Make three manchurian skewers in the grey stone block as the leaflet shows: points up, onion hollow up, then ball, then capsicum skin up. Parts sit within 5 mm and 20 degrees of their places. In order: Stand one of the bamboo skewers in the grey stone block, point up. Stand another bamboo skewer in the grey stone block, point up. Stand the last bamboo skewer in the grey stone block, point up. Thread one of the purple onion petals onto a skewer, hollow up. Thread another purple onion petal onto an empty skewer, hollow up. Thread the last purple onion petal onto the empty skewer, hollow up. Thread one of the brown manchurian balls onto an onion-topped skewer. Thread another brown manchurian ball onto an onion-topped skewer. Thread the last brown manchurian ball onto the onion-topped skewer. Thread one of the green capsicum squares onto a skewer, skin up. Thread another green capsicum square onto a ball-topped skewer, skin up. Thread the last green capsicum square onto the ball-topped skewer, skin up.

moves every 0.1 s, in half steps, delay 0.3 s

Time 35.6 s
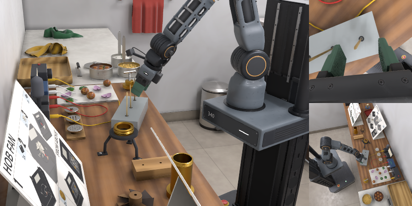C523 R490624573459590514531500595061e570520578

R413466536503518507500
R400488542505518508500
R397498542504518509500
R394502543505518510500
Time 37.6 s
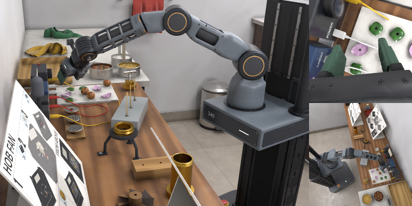C523 R416627604454574549572500569061e519561581

hold
R497506498502494501500
R492512498503488499500
R490520497501484498500
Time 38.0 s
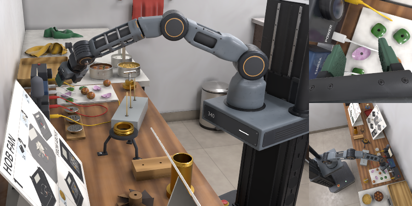C523 R415630604453573549573500568061e518564581

R490524497500482500500
R492532498500484500500
R494536499500488500500
R496538500500494500500
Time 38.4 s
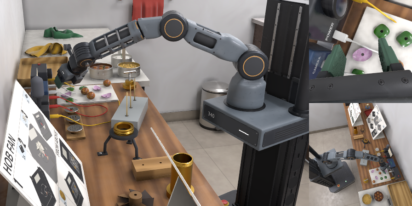C523 R413632604450573547568499573061e517565582

R498532499
R500520500
R500506500
hold
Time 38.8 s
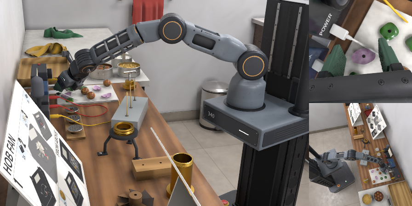C523 R412639603446573542561500579061e516568583

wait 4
R502500501
hold
hold
hold
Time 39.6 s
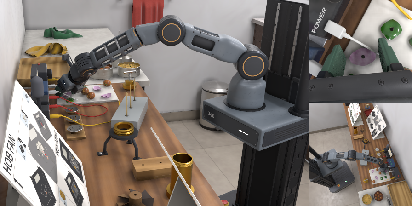C523 R412641603446573542561499579061e516569583

R500502500500500500497
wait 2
R500500500500500500497
hold
R498500499500500500497
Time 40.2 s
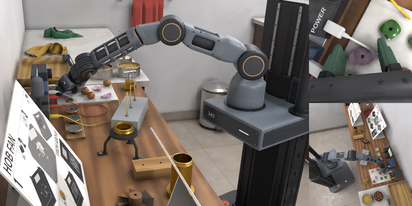C523 R412641603446573542561499579058e516569583

hold
R500500500500500500497
hold
R500500500499500502497
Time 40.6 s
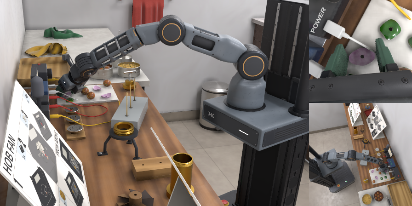C523 R412641603446573542561499579053e516569583

hold
R500502500500500500497
hold
hold
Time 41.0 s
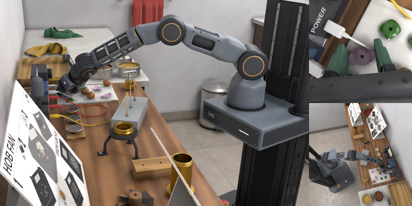C523 R412641603446573542561500579048e516569583

R504486498
R510462492500498500500
R517432484499496502500
R522410479499496502500
R530400474501494503500
R537402466501492503500
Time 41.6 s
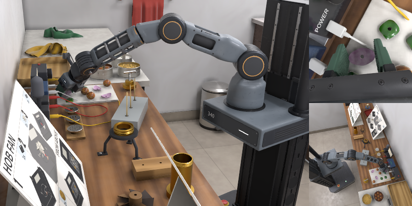C523 R413638603446573542561499579047e517566582

R548410456501492503500
R557424448502490501500
R568440438502486501500
R577458432501484498500
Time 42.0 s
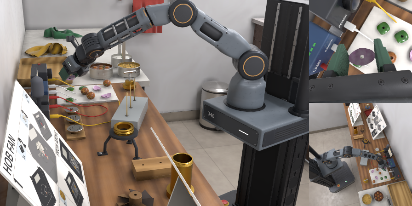C523 R419619597442572540557501582047e526550580

R584474424499484497500
R586490424499484495500
R587500422499482495500
R587502422499482497500
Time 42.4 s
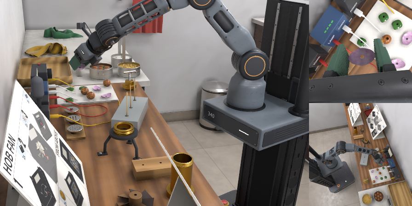C523 R433606585438571535549500587047e540535577

R587504422499482497500
R590504421499482497500
R587504422499482497500
R587504422498482499500
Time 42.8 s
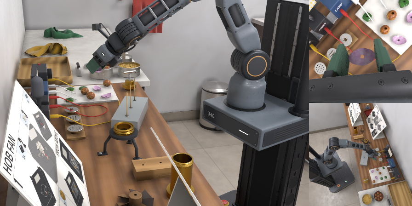C523 R451604570436572527538500592047e554526574

R584506424498482499500
R575510426498482499500
R563512435499484497500
R549514446499486497500
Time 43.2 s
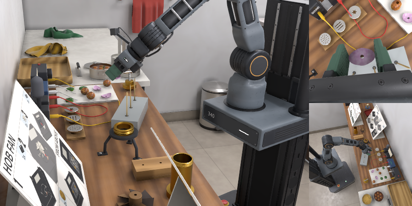C523 R469604554433572518526500596047e567521573

R533512461
R514508481500496500500
R504504493
hold
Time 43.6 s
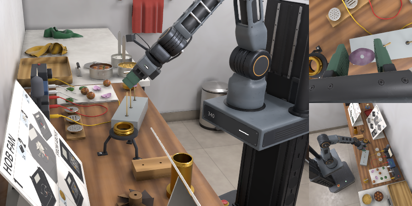C523 R483606541432573510515500599047e574519572

hold
R474502505
R452504510
R457506509
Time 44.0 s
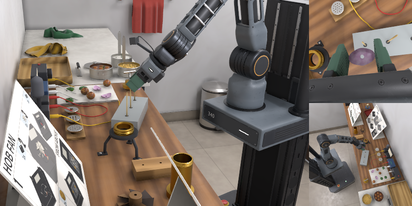C523 R485607538432573509513500599047e575519572

R481508505
R499516502
R500528500
R500544500
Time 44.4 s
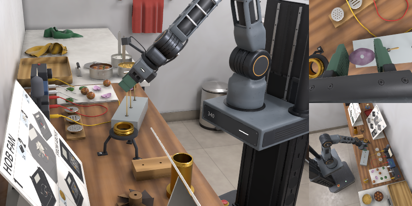C523 R478608540432573509513500599047e570521570

R500558500
R500562500
R500558500
R500552500
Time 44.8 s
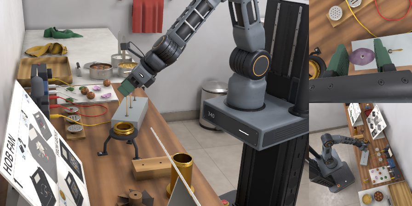C523 R477614540432573509513500599047e567522568

R500546500
R502538501
R502528501
R500514500
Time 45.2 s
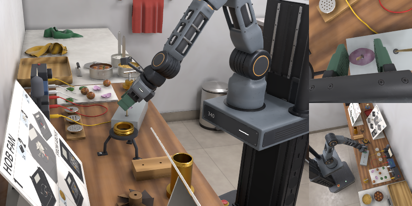C523 R477626540432573509513500599047e559525564

R500506500499500497500
R500500500
hold
hold
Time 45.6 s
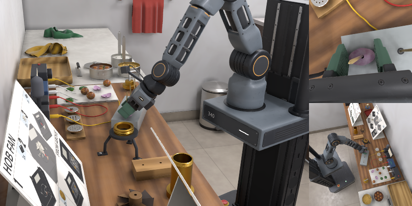C523 R478632540432573509513500599047e556528562

R500500500500500500514
hold
hold
hold
hold
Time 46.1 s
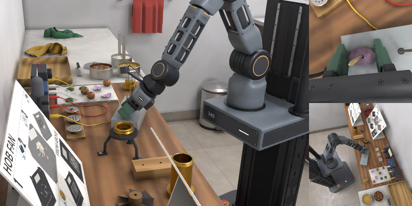C523 R478632540433573509513500599047e556528562

hold
R502496501
R510474499502500501500
R520448498
R529422502501502503500
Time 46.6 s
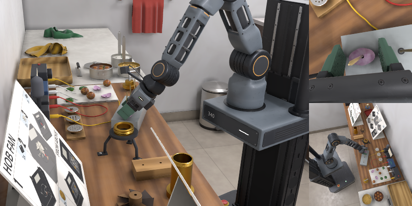C523 R478632540433574509513500599061e556528562

R530410509499504502500
R516412535499512502500
R496424563500522500500
R472452588501530498500
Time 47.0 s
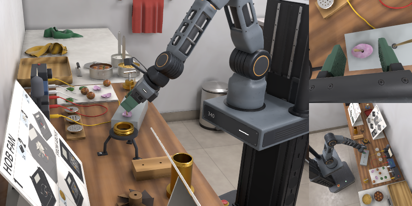C523 R481622540432573510514500599061e564523566

R454478598501534498500
R445496602500534500500
R445502602500534500500
R445506602500534500500
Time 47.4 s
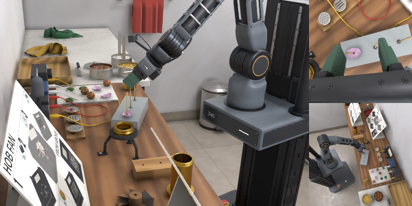C523 R481607551434573518527500596061e574519574

R444512599499532502500
R447524594499530502500
R451534587500528500500
R456544581500526500500
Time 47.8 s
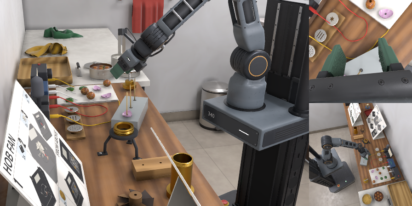C523 R470607572441573533549500587061e566521575

R461552572500524500500
R466560564500522500500
R469566554501518498500
R476562544499514497500
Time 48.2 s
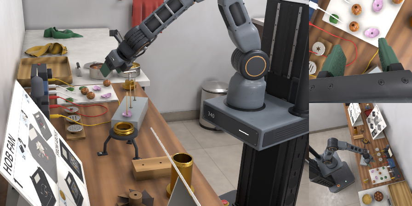C523 R460614590449574544566501575061e553526577

R482552533498510499500
R490530517500506500500
R497512505
hold
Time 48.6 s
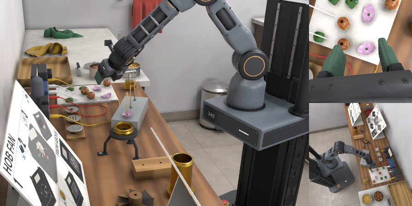C523 R454626602456575550575500566061e541534580

hold
R502524501500496500500
R503548502498492499500
R502558504
